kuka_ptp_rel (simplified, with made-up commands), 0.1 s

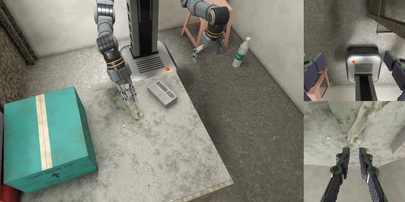R joints 42 17 70 26 -79 -21, 723 -306 852, 57 16 -81, -28 96 -1, 19. L joints 45 -16 70 -13 -116 6, 597 96 828, 0 0 -100, 0 -100 0, 106. Torso joints 606. Camera 1212 -388 1590, -52 18 -84, 32 95 1

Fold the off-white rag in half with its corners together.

R: PTP_REL {A1 -2.17, A2 -0.94, A3 4.28, A4 -3.09, A5 -2.64, A6 4.61}
R: GRIP(16.1)
L: PTP_REL {A1 0.03, A2 0.00, A3 -0.06, A4 0.01, A5 0.03, A6 0.01}
